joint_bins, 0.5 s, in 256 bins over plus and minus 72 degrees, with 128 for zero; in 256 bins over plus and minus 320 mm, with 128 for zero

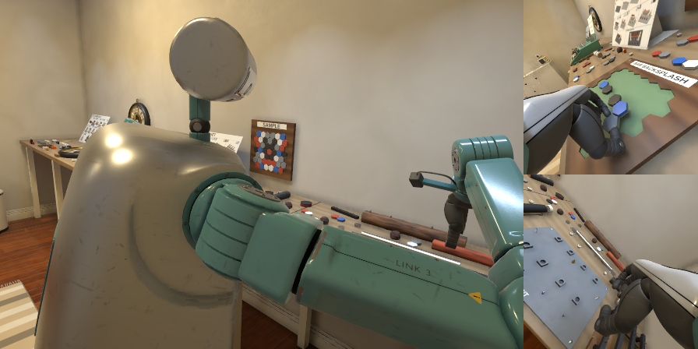R joints 84 50 -46 107 71 -83 19, 582 -221 189, 4 2 -100, 88 48 4, 23, tips 17 21 106, 16 73 107, 6 44 74. L joints 74 106 -86 122 42 -81 144, 342 614 23, 26 12 -96, 29 -96 -4, 15, tips 17 -25 107, 17 -67 108, 6 -45 63. Torso joints 180. Base. Camera -37 -549 446, 46 86 -22, 89 -46 5

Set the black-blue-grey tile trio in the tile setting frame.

128 128 128 128 128 128 128 62 128 128 128 128 128 128 128 128 128 127 127 127 127 126 129 130 40 128 132 129 127 123 130 128 128 128 128 128 128 128
